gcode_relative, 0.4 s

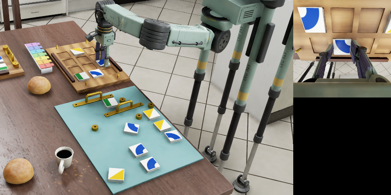R 553 -311 38, 0 0 -100, -5 -100 0, 49. Base. Camera 1369 1023 986, -51 -63 -59, -82 57 11

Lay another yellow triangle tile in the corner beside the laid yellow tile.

G91 G1 X0.0 Y-0.1 Z0.3 A0.0 B0.0 C0.0 S64.1
